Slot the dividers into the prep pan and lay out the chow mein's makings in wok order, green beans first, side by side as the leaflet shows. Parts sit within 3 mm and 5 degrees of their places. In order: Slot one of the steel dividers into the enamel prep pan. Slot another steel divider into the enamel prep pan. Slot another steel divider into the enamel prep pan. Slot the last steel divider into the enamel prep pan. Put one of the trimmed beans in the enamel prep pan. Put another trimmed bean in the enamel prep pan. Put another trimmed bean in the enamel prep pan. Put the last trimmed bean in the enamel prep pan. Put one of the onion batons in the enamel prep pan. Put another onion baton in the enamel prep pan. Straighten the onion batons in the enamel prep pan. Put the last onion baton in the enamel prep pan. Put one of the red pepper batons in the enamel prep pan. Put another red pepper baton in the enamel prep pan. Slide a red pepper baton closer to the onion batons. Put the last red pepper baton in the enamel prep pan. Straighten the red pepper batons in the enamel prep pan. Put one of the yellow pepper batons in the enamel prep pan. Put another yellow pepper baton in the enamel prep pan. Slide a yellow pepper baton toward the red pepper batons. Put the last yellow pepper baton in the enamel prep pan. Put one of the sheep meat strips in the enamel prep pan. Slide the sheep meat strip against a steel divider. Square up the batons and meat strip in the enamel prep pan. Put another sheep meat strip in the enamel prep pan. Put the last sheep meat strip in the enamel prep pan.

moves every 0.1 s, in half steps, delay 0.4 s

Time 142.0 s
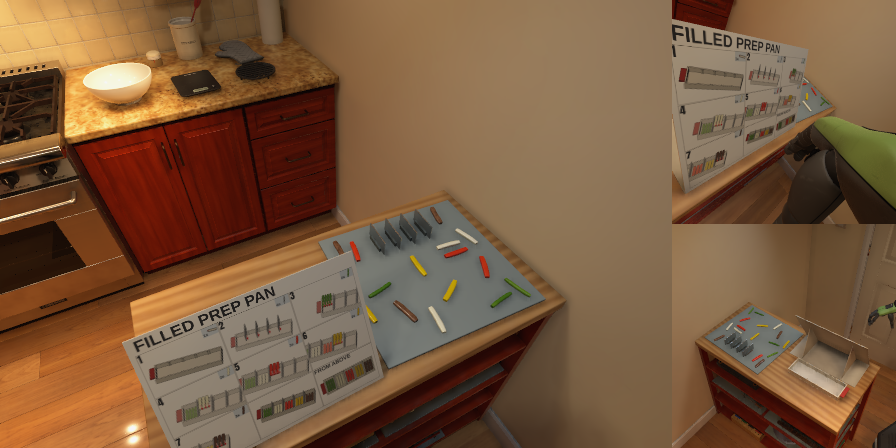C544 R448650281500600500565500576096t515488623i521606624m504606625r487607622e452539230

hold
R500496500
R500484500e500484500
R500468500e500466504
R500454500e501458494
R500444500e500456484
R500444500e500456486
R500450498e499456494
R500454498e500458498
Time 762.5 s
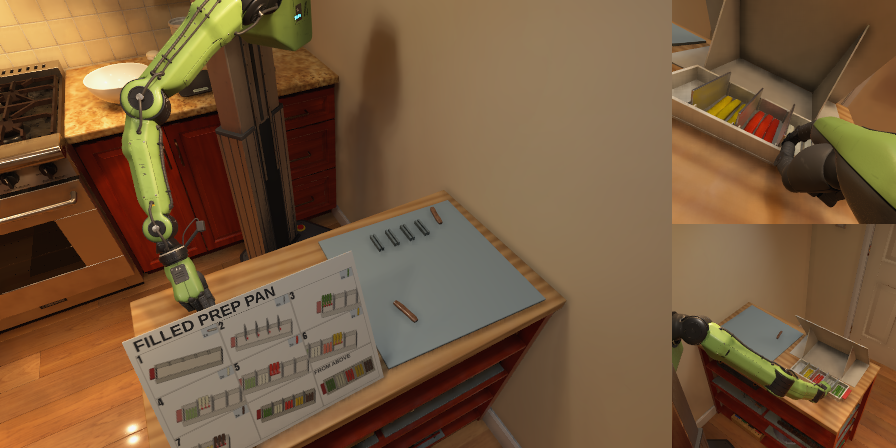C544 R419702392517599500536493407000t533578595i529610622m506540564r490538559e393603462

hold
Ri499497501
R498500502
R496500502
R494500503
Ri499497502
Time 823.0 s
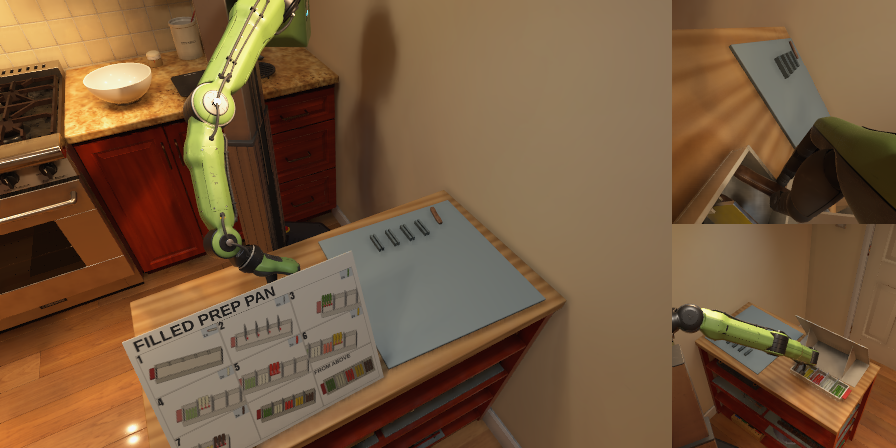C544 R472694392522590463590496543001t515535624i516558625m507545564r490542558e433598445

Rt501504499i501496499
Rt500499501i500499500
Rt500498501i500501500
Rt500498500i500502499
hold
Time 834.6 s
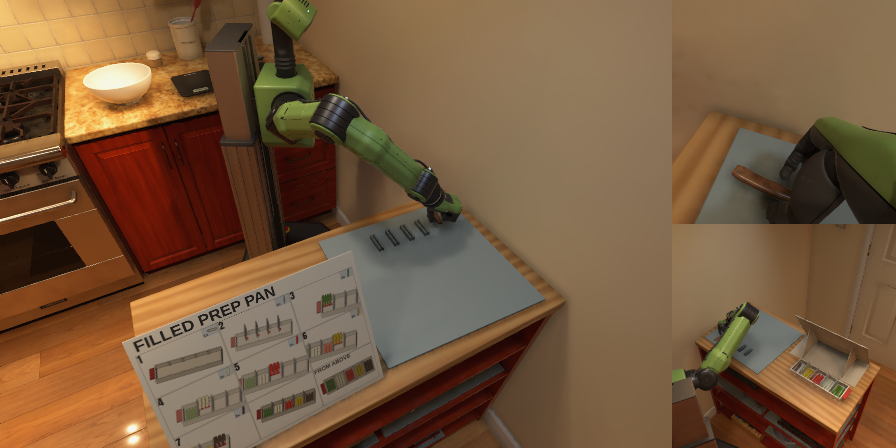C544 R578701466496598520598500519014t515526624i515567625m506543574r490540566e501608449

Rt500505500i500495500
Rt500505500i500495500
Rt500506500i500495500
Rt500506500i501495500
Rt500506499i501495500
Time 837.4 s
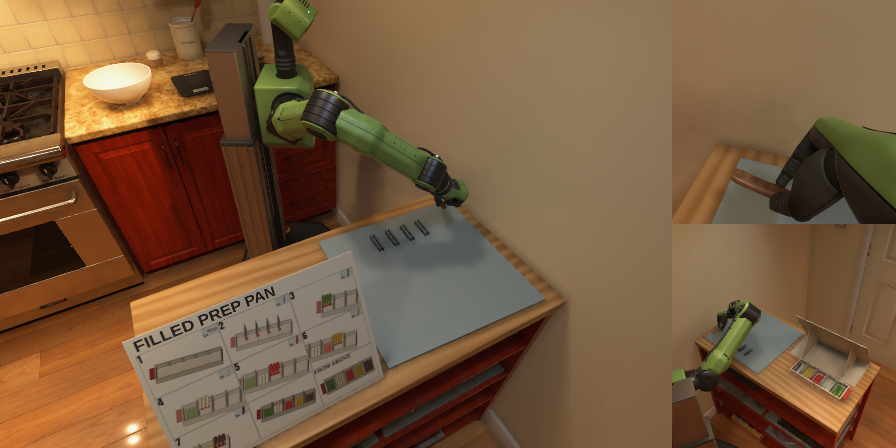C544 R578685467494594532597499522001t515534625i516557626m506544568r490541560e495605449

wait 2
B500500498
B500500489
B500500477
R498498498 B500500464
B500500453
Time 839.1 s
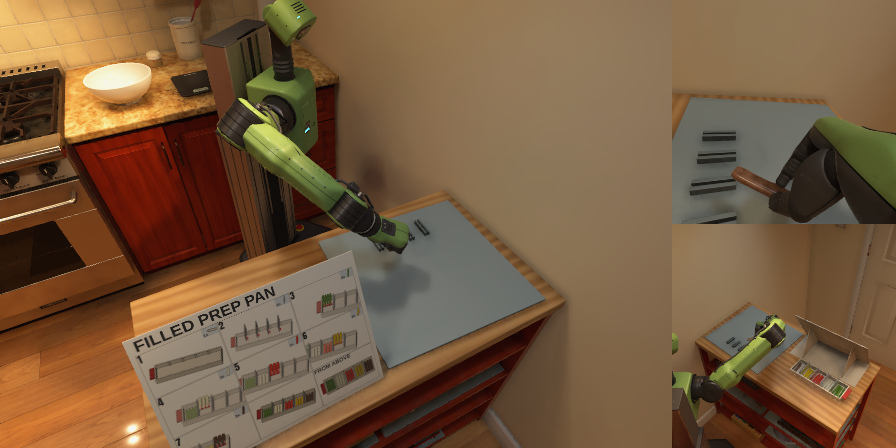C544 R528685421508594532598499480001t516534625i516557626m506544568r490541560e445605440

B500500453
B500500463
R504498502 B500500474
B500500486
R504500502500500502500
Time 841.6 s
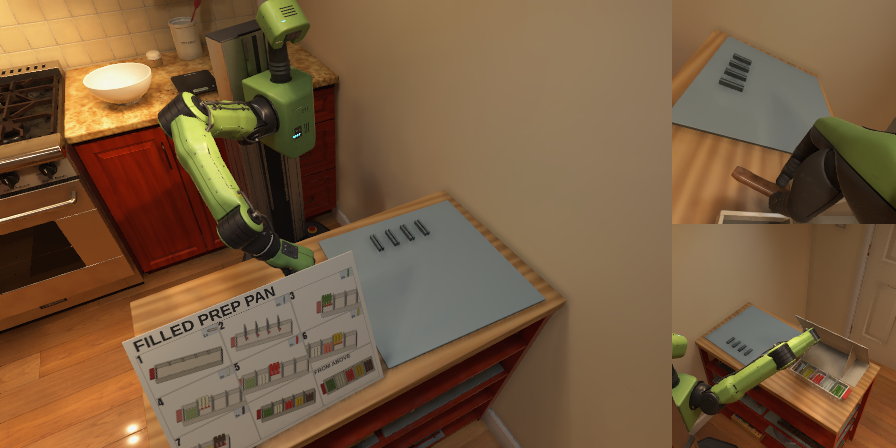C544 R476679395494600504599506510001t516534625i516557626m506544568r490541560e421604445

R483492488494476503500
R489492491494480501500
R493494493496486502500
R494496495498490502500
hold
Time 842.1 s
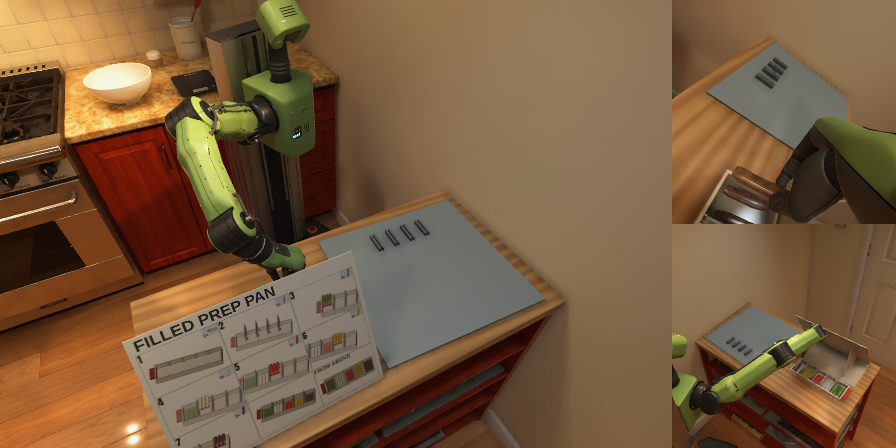C544 R470677390492599493593510536001t516534625i516557626m506544568r490541560e424605443

hold
R500500500
hold
hold
hold
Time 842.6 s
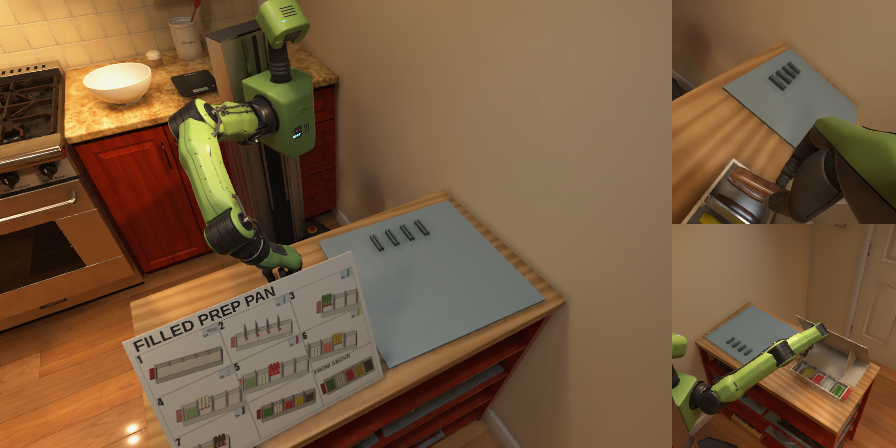C544 R469676389492599490589512545001t516534625i516557626m506544568r490541560e425606443

hold
R498498500t500505499i501493498
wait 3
R502510500498502498500
R504520500496504496500
R504528500495506493500
R504532500495508491500
R504528500495508493500
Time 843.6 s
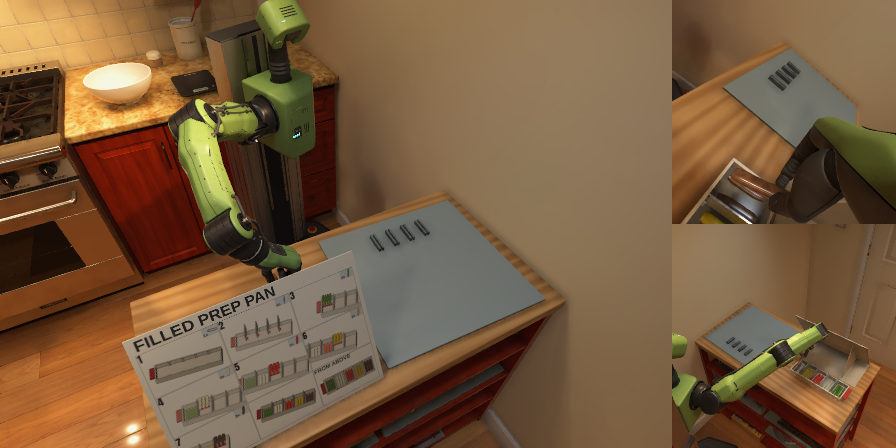C544 R468676389492599490589512544002t515533625i516556626m506544568r490541560e425607442

R504520500496506496500
R504510502
hold
hold
hold
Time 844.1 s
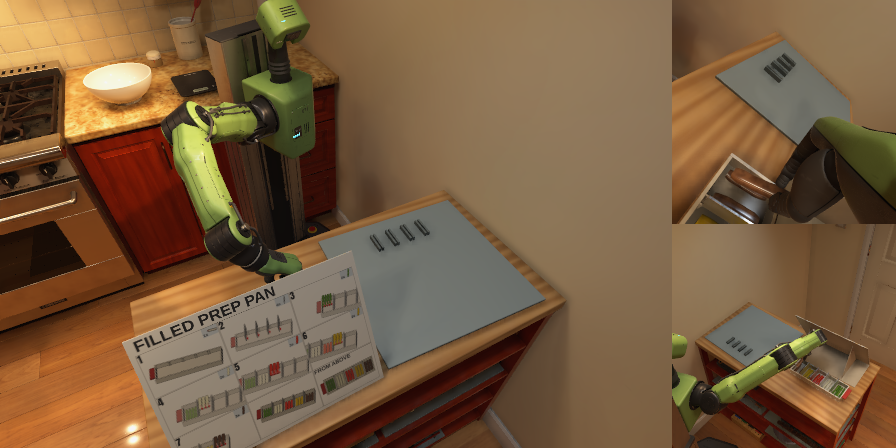C544 R469683388497599487592508539002t515533625i516556626m506544568r490541560e421608442

R500504500
R500516500e498518500
R500534500e498536500
R500544500e498544500
R500544500e498542500
R502538500t502507498i501495498e498540500
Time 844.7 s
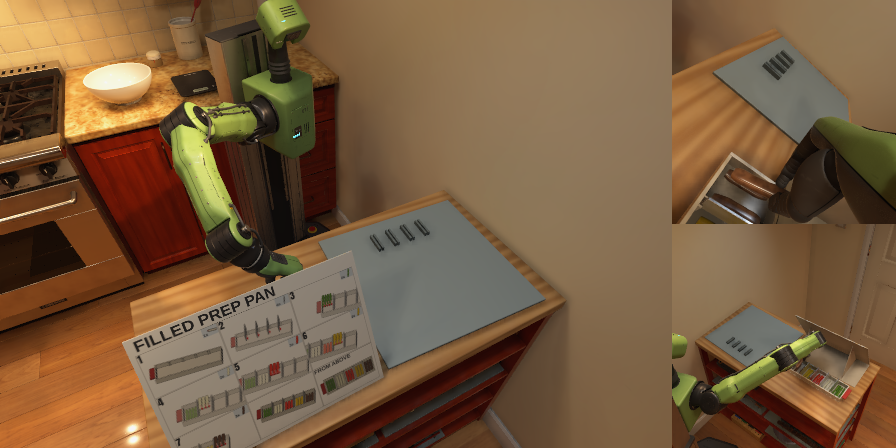C544 R470685389497599486592508538002t515533625i516556626m506544568r490541560e420609442

R502526500e500530502
hold
hold
Rt500505499
hold
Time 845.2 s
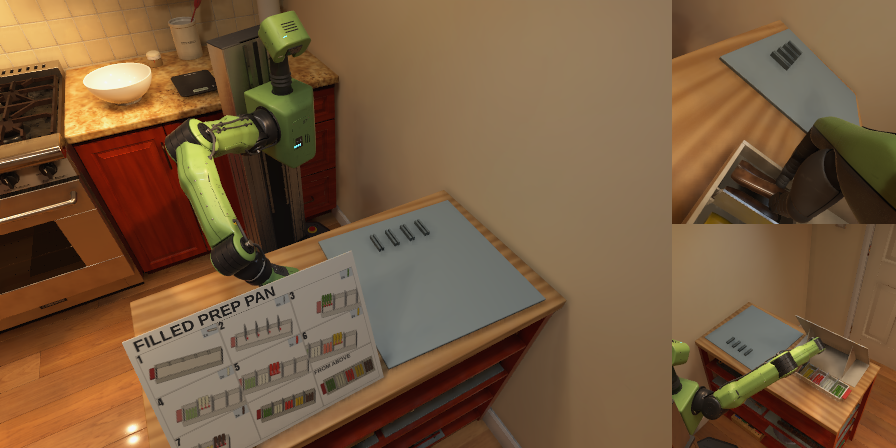C544 R470696389497599486592508538001t516533625i516556625m506544568r490541560e420621442

hold
R500498500
R498496500498496500500
R498496500498492500500
R498498502498490500500
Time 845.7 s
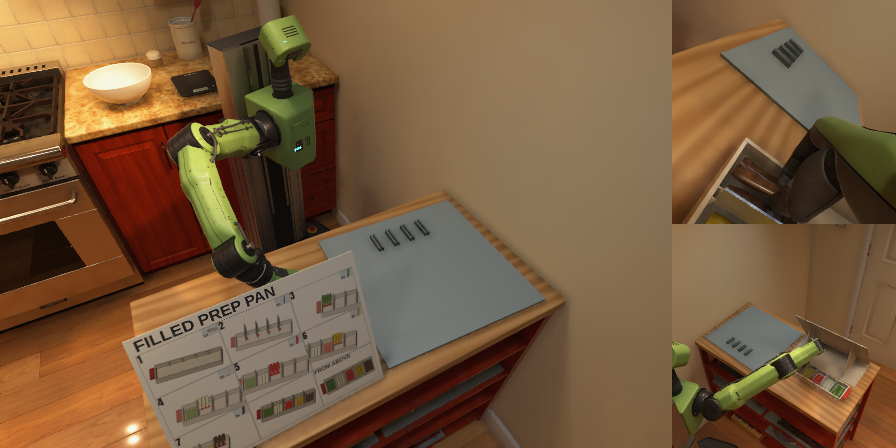C544 R470697389497599486592508538002t516533625i516556625m506544568r490541560e420621442

R500500502498494500500
R500502500
hold
hold
hold
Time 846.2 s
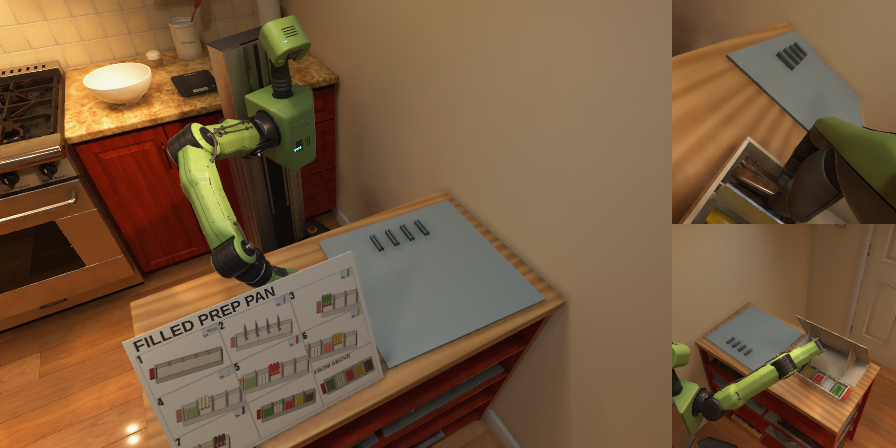C544 R470696389499599484590508543002t516533625i516556625m506544568r490541560e420620442

Rt500503499i500497499
Rt500499500i500499500
Rt500498500i500502500
Rt500498500i500503500
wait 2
Rt500501500m500500502r500499503
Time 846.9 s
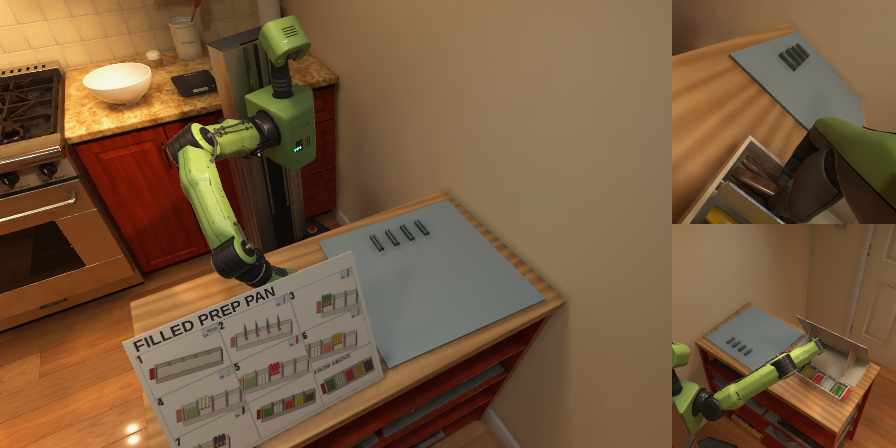C544 R470697389499599484590508543003t516532625i516557626m506544568r490541560e420621442

Ri500501500m500499503r500499504
Ri499501500m500499504r500499505
Rt499501499m500499503
Rm500500502
R500494500m500501502r500500501
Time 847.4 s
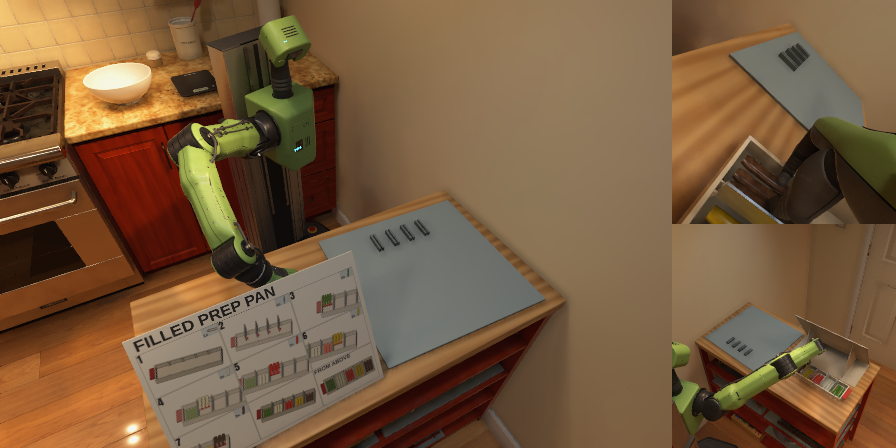C544 R470697389499599484590508543005t515531625i516559625m506544569r490540561e420621442

R500480500
R502460500502500498500
R502442500m500500501
R506440501504506500500
R514450502506520501500
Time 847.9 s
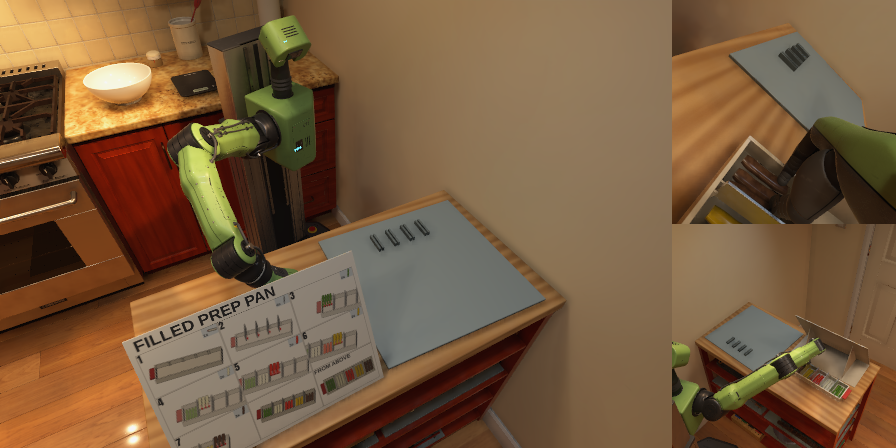C544 R470696388499599484590508543004t515532624i516560625m506543573r490540566e420620443

R522464502508532499500
R524478501508536497500
R524490501506534497500
R522494500506530497500
R520492500507526495500
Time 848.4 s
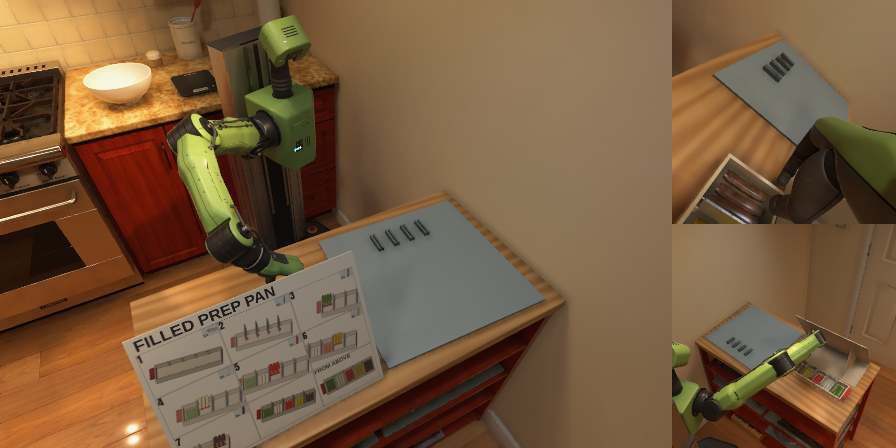C544 R471683389498599487593507536004t515532624i516560625m506543574r490540566e421616445

R516492502505522494500
R512496501504518496500
R510498501502512498500
R506498501502508498500
hold
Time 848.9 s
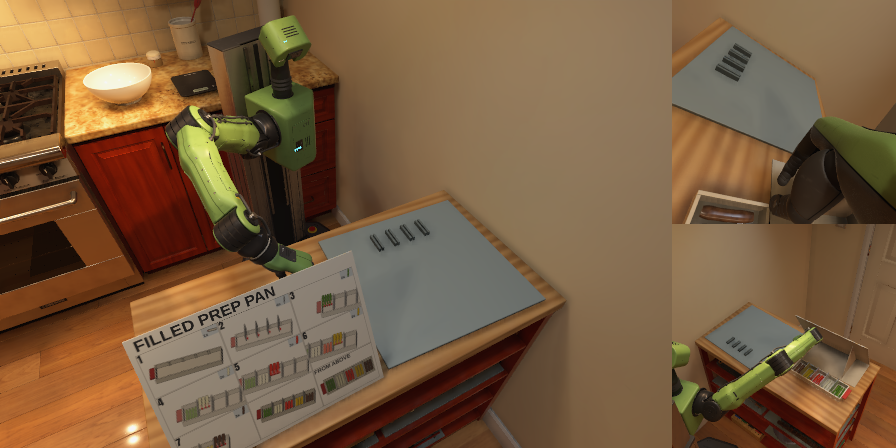C544 R478679389499600495600502505004t515532624i516560625m506543574r490540566e420612448

hold
hold
hold
R491492493t500491500i499509500
R477484485502502498500t500483500i499518500
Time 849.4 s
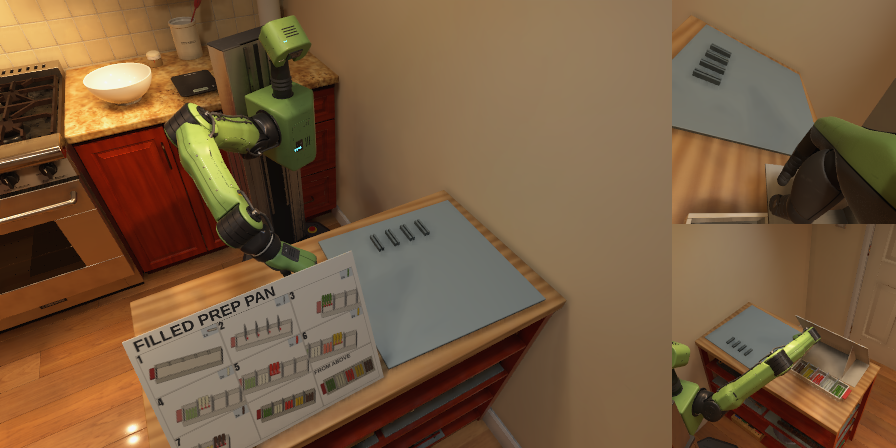C544 R480678389500600498600500496004t515532624i516560625m506543574r490540566e420612448

R462476478507506495500t500478500i499523500
R449466472509508495500i500516500
R431456466509510495500
R418452463509512493500
R409452464509512495500i500501500
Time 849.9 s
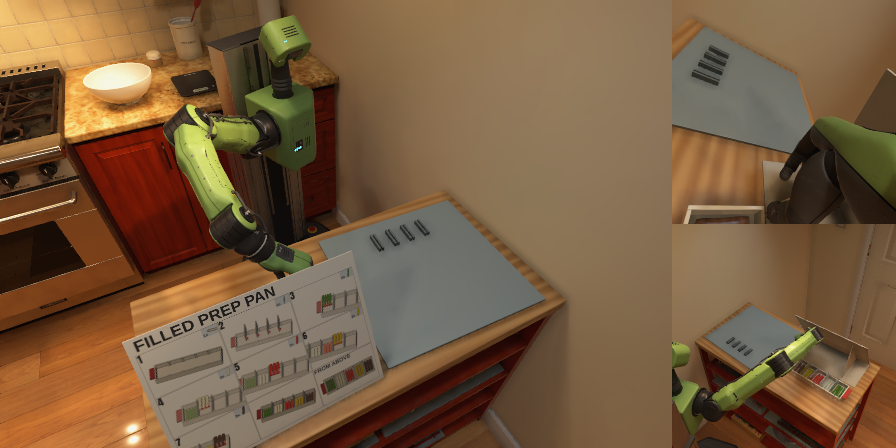C544 R475675386502600500600498494027t515518624i515576626m506543574r490540566e418613447

R409452470506512497500
R414456476504514496500
R420460481502514498500
R429468486500512498500
R443476492500510500500
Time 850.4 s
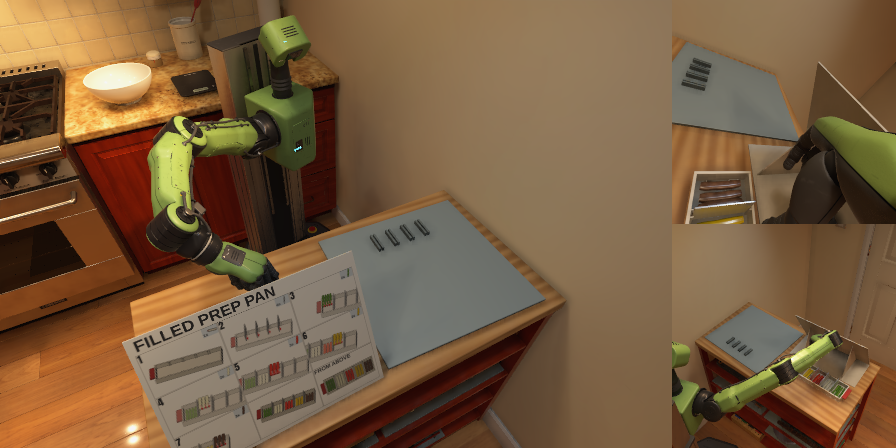C544 R455664378508600506599493484039t515509624i515584625m506543574r490540566e412618445

R458484495500508500500
R474488497500506500500
R486494498
hold
hold
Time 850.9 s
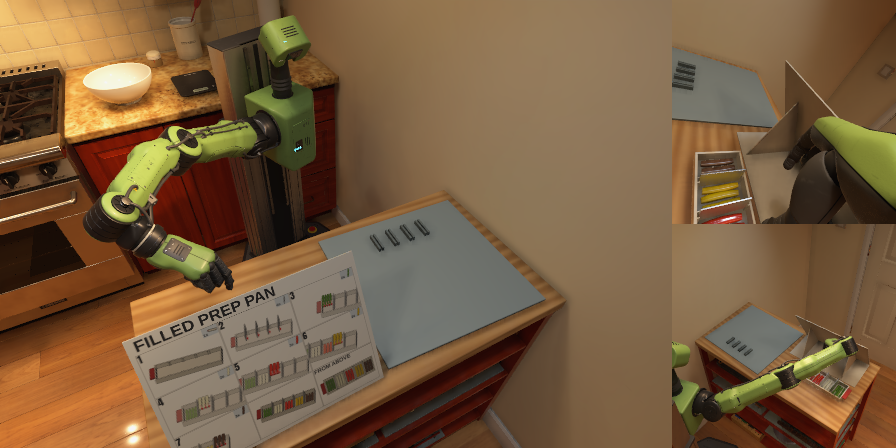C544 R435654374511599507596491473040t515509624i515584625m506543574r490540566e408624444

hold
hold
hold
hold
hold
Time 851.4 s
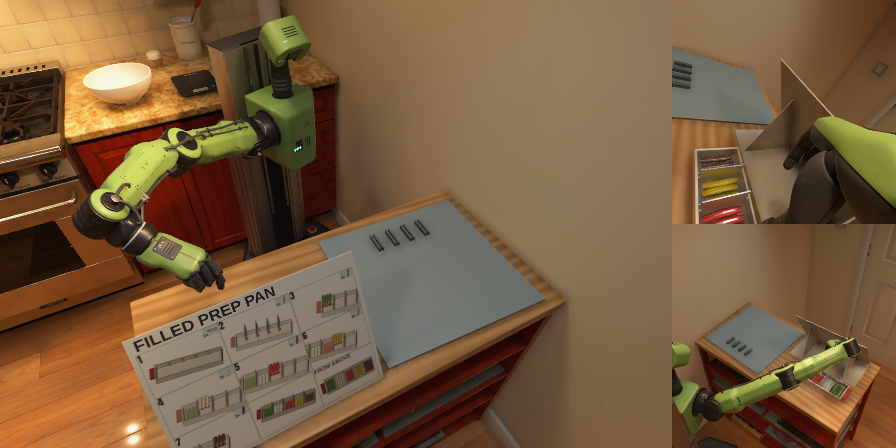C544 R433654374511599507595491471040t515509624i515584625m506543574r490540566e408624443

hold
hold
hold
hold
hold
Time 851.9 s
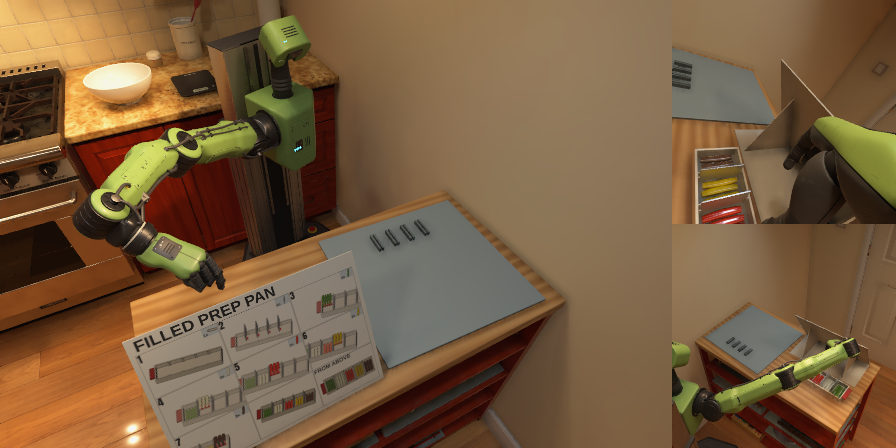C544 R433654374511599507595491471040t515509624i515584625m506543574r490540566e408624443

done
